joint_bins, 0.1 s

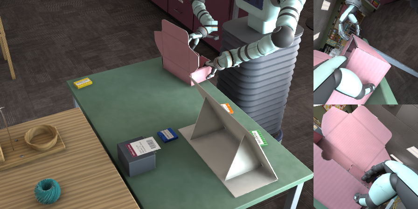R joints 19 45 -67 125 113 75 -108, 386 -102 870, 59 20 -78, 78 8 62, 32, tips 13 21 103, 18 63 105, 5 69 105. L joints 67 59 -101 108 52 -6 1, 404 109 823, 23 -15 -96, -11 98 -18, 4, tips 13 -32 103, 17 -48 105, 4 -49 105. Torso joints 290. Base. Camera 1421 1504 1901, -37 -71 -59, -88 47 0

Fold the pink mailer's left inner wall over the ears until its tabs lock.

128 128 128 128 128 128 128 54 128 128 128 128 128 128 128 128 128 130 128 122 125 124 142 125 0 128 128 128 128 128 128 128 128 128 128 128 128 128
